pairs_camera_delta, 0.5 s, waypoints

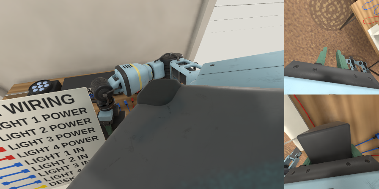R -144 146 543, 3 80 60, -4 -60 80, 80. L -464 499 -135, -29 49 82, 54 -62 57, 30. Base. Head -58 48. Camera 565, 0 -67 -74

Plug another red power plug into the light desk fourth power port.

R: position x=-3 y=-26 z=-18 rotation rx=+10.9 ry=+2.3 rz=+4.1 grip=-10 | L: position x=+0 y=+0 z=+0 | base forward=+0 left=+0 turn_left=+0.0
